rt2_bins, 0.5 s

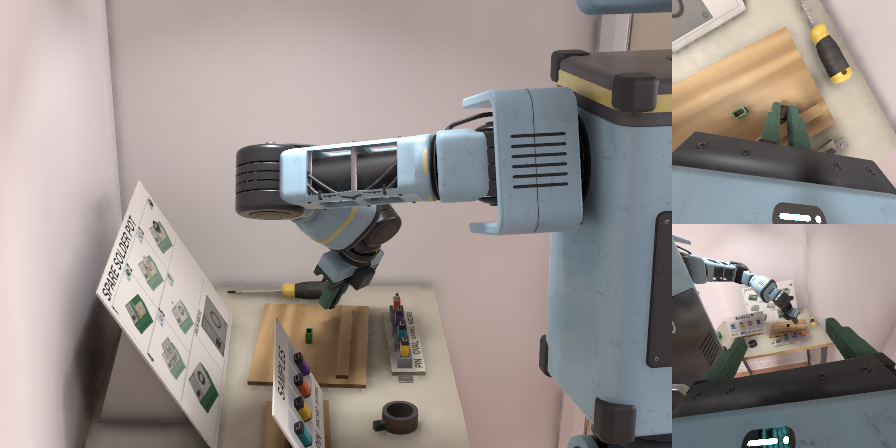R 278 -126 351, 20 97 -10, 98 -19 7, 110. L 429 411 61, 38 28 -88, 59 -81 0, 11. Base. Camera -1276 701 955, 90 -16 -40, -17 -99 1

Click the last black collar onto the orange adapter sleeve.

0 128 128 128 128 128 128 0 130 84 139 129 128 56 255 128 128 128
